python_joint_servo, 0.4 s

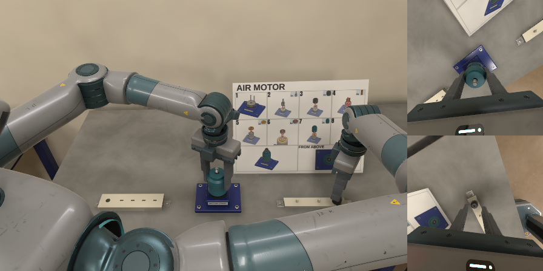R joints 107 67 -120 90 -84 76 -53, 579 -548 912, 0 0 -100, -96 29 0, 40. L joints 92 -10 -95 84 -88 85 -98, 500 -206 935, 0 0 -100, -21 -98 0, 58. Torso joints 698. Base. Camera -98 -412 1654, 71 28 -65, 32 -94 -6
right.servo_j([1.872, 1.177, -2.102, 1.569, -1.458, 1.322, -0.928])
right.gripper.move(0.040)
left.servo_j([1.599, -0.172, -1.650, 1.472, -1.538, 1.488, -1.714])
left.gripper.move(0.058)
torso.move(0.698)
base.move(0.000, 0.000, 0.000)

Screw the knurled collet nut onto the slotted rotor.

left.servo_j([1.599, -0.171, -1.650, 1.478, -1.546, 1.487, -1.886])
left.gripper.move(0.048)
